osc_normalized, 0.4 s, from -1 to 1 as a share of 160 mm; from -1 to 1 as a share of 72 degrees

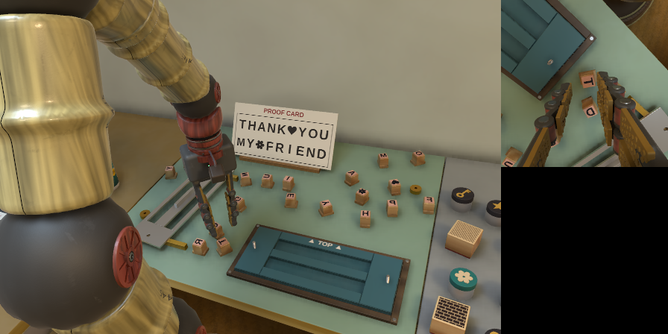R 386 -11 96, -2 -1 -100, -43 90 0, 32. Base. Camera -248 -199 675, 81 14 -57, 10 -99 -11

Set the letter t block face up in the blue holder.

[0.001, 0.025, -0.161, 0.000, -0.002, 0.097, 0.51, 0.000, 0.000, 0.000]
